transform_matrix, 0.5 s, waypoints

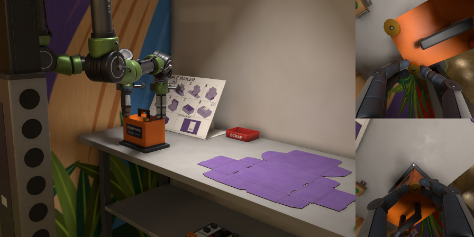R 466 -65 946, -1 -1 -100, -67 -74 2, 22, tips 0 -21 145, 12 18 146, -12 19 146. L 380 63 944, 0 0 -100, -50 -86 -1, 22, tips 0 20 145, 12 -19 147, -12 -19 147. Base. Camera -584 -1236 1285, 68 70 -22, 72 -70 1
right matrix: 0.740 -0.672 -0.009 0.466 -0.672 -0.740 -0.013 -0.065 0.002 0.016 -1.000 0.946; gripper: 0.022; thumb: 0.000 -0.021 0.145; index: 0.012 0.018 0.146; middle: -0.012 0.019 0.146
left matrix: 0.865 -0.502 0.004 0.380 -0.502 -0.865 0.004 0.063 0.002 -0.005 -1.000 0.944; gripper: 0.022; thumb: 0.000 0.020 0.145; index: 0.012 -0.019 0.147; middle: -0.012 -0.019 0.147
base: 0.000 0.000 0.000

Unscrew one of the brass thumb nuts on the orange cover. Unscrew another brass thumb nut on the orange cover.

right matrix: 0.807 -0.590 0.003 0.467 -0.590 -0.807 -0.004 -0.063 0.005 0.002 -1.000 0.947; gripper: 0.000; thumb: 0.000 0.001 0.137; index: 0.012 0.003 0.141; middle: -0.012 0.002 0.141
left matrix: 0.912 -0.410 0.001 0.380 -0.410 -0.912 -0.004 0.062 0.002 0.003 -1.000 0.945; gripper: 0.000; thumb: 0.000 0.001 0.138; index: 0.012 -0.003 0.141; middle: -0.012 -0.004 0.141
